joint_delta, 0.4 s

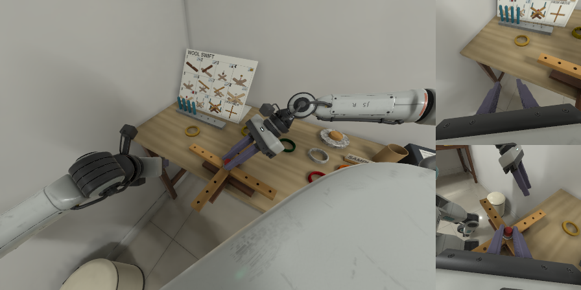R joints 28 94 -43 128 -60 43 -55, 363 -219 102, 23 67 -70, 95 -31 0, 24. L joints 63 25 -75 114 -144 78 54, 504 -20 74, 56 -32 -77, -50 -87 0, 46. Torso joints 299. Base. Head -32 47. Camera 137 -41 488, 58 -36 -73, -52 -85 0

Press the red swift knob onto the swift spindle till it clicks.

R504507501502511500494490 L501500501501501501500500 B500500500 E501500
